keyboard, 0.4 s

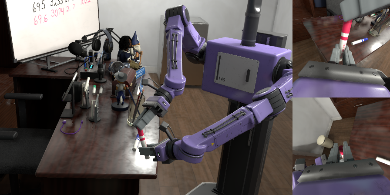R 2 522 1077, -60 59 -55, -43 34 83, 17. L 28 608 1056, -70 39 60, 65 -1 76, 16. Camera 690, 2 36 93, 100 -5 0

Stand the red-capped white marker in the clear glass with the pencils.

R> a6 r19 w5 x17 L> x16
